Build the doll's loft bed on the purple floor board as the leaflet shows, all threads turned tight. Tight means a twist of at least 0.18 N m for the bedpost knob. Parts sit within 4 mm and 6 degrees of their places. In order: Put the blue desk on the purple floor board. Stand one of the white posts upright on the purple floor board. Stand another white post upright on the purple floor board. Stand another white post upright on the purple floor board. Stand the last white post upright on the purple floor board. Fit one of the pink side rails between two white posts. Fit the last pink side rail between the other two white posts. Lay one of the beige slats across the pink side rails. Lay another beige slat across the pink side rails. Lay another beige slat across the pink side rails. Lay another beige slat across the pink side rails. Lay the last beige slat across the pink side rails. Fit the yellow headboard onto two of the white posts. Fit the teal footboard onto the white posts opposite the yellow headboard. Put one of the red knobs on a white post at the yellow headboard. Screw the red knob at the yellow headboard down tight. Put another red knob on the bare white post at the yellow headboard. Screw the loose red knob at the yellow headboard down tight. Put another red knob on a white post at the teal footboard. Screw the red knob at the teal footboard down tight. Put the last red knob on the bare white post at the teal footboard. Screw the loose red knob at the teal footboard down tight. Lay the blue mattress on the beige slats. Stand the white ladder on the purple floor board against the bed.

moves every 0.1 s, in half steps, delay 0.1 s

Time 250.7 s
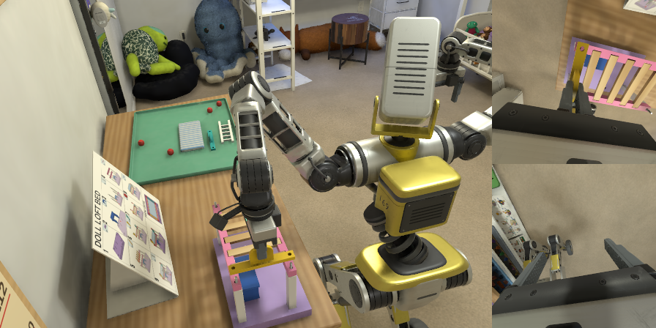C536 R657671561500600500597500523110e708628510 L494662394500600500477500597007e493600467

L501508498
hold
hold
hold
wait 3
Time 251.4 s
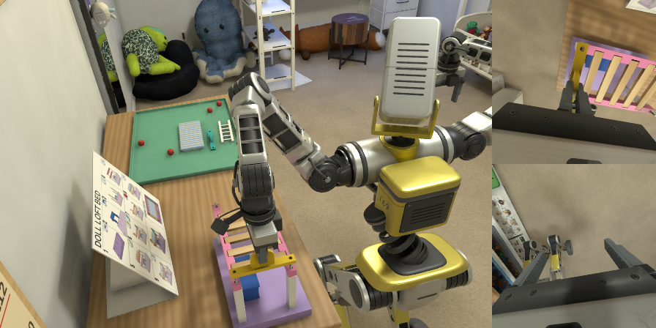C536 R657671561500600500597500523110e708628510 L494664394500600500477500597007e493600466

L502504501500498500500
L503510503
L501512502
L500510500
L500510500
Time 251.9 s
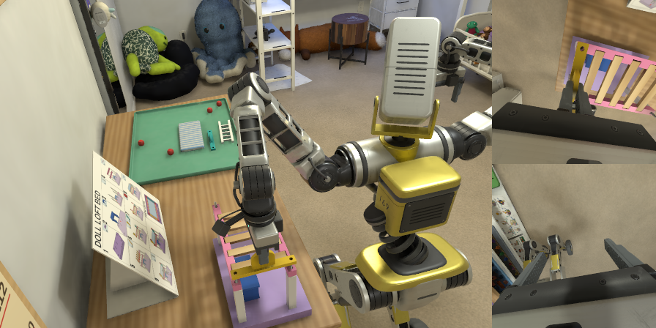C536 R657671561500600500597500523110e708628510 L494666394500600500477500597007e492601466

L500510500
L500506500
hold
hold
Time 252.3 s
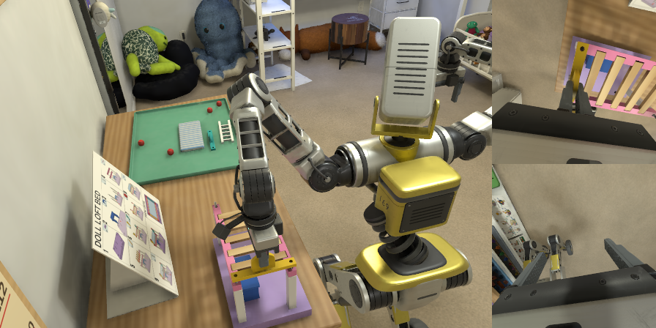C536 R657671561500600500597500523110e708628510 L494667394500600500477500597007e492601466

L501510502
L501516502
L501516502
L500510500
